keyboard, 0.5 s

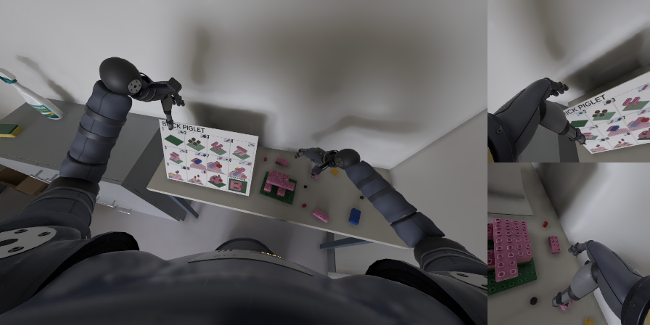R 287 656 382, 0 100 1, -45 -1 89, 96, tips 15 -12 123, 24 106 124, 7 107 125, -10 40 66, -21 39 60. L -237 397 440, 0 100 0, -9 0 -100, 96, tips 15 12 123, 21 -106 124, 4 -106 125, -13 -107 122, -28 -104 102. Base. Camera 1508, 0 85 52, 100 0 0

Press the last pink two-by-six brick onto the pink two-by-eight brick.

R> d68 f30 w21 e29
